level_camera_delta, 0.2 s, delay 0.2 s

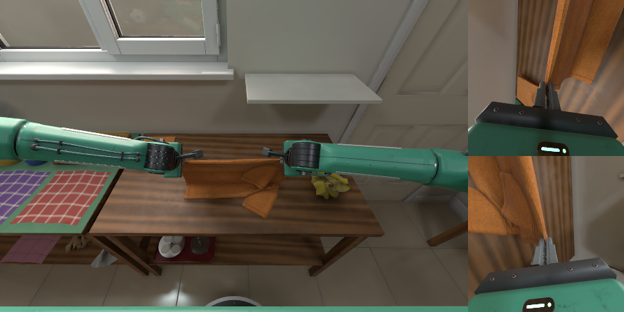R 186 498 475, -1 76 66, 0 -66 76, 3. L -197 504 470, 0 76 64, 0 64 -76, 4. Base. Head 0 45. Camera 681, 0 71 71, 100 0 0

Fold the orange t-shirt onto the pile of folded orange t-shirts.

R500499496503500500497 L500500496503500500502 B500500500
